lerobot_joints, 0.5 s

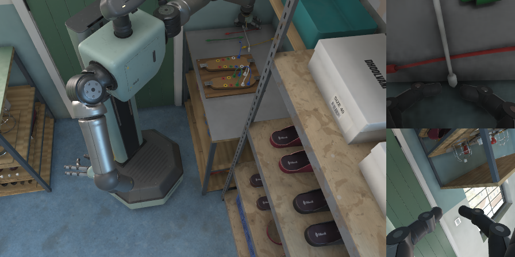R joints 37 29 -137 69 -69 41 -126, -78 -310 654, -99 9 -7, -11 -95 30, 22, tips 0 -21 145, 23 103 129, 0 19 147, -23 103 129. L joints 94 91 -148 43 -41 13 90, 136 946 799, -12 39 -91, -87 -49 -9, 22, tips 0 21 129, 23 -102 129, 0 -19 131, -23 -103 129. Torso joints 722. Base. Camera 750 -612 2089, -28 46 -84, 82 57 4
{"right_j1.pos": 36.9, "right_j2.pos": 28.7, "right_j3.pos": -137.0, "right_j4.pos": 68.7, "right_j5.pos": -69.0, "right_j6.pos": 41.4, "right_j7.pos": -125.9, "right_grip.pos": 18, "right_thumb_x.pos": 0.0, "right_thumb_y.pos": -20.7, "right_thumb_z.pos": 144.9, "right_index_x.pos": 23.0, "right_index_y.pos": 102.9, "right_index_z.pos": 128.9, "right_middle_x.pos": 0.0, "right_middle_y.pos": 19.1, "right_middle_z.pos": 146.5, "right_ring_x.pos": -23.0, "right_ring_y.pos": 102.8, "right_ring_z.pos": 129.1, "left_j1.pos": 94.4, "left_j2.pos": 90.8, "left_j3.pos": -147.7, "left_j4.pos": 42.9, "left_j5.pos": -40.9, "left_j6.pos": 12.7, "left_j7.pos": 89.8, "left_grip.pos": 17, "left_thumb_x.pos": 0.0, "left_thumb_y.pos": 20.6, "left_thumb_z.pos": 128.7, "left_index_x.pos": 23.0, "left_index_y.pos": -102.3, "left_index_z.pos": 129.4, "left_middle_x.pos": 0.0, "left_middle_y.pos": -18.9, "left_middle_z.pos": 130.8, "left_ring_x.pos": -23.0, "left_ring_y.pos": -102.5, "left_ring_z.pos": 129.1, "t1.pos": 721.8, "forward.pos": 0.0, "left.pos": 0.0, "turn_left.pos": 0.0}

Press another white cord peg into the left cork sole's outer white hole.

{"right_j1.pos": 36.9, "right_j2.pos": 28.7, "right_j3.pos": -137.0, "right_j4.pos": 68.7, "right_j5.pos": -68.9, "right_j6.pos": 41.4, "right_j7.pos": -125.9, "right_grip.pos": 18, "right_thumb_x.pos": 0.0, "right_thumb_y.pos": -20.8, "right_thumb_z.pos": 144.8, "right_index_x.pos": 23.0, "right_index_y.pos": 102.9, "right_index_z.pos": 129.0, "right_middle_x.pos": 0.0, "right_middle_y.pos": 19.2, "right_middle_z.pos": 146.5, "right_ring_x.pos": -23.0, "right_ring_y.pos": 102.8, "right_ring_z.pos": 129.2, "left_j1.pos": 85.8, "left_j2.pos": 88.4, "left_j3.pos": -147.6, "left_j4.pos": 42.9, "left_j5.pos": -34.8, "left_j6.pos": 16.3, "left_j7.pos": 97.1, "left_grip.pos": 17, "left_thumb_x.pos": 0.0, "left_thumb_y.pos": 20.9, "left_thumb_z.pos": 128.9, "left_index_x.pos": 23.0, "left_index_y.pos": -102.6, "left_index_z.pos": 129.1, "left_middle_x.pos": 0.0, "left_middle_y.pos": -19.3, "left_middle_z.pos": 130.8, "left_ring_x.pos": -23.0, "left_ring_y.pos": -102.7, "left_ring_z.pos": 129.2, "t1.pos": 721.8, "forward.pos": 0.0, "left.pos": 0.0, "turn_left.pos": 0.0}
